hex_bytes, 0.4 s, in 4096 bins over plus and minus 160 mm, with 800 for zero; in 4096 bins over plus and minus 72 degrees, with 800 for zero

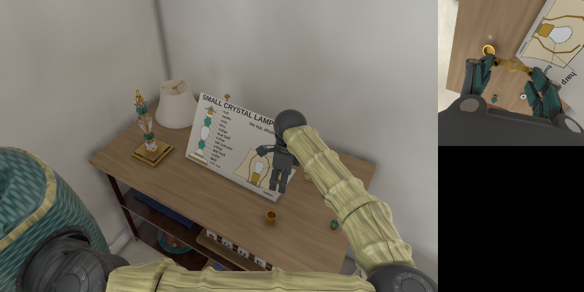R 179 782 624, 1 100 0, 37 -1 93, 70. Base. Camera 943, -2 71 70, 100 3 0

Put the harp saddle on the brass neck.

C4D8FE61B8077FA7967AD800800800
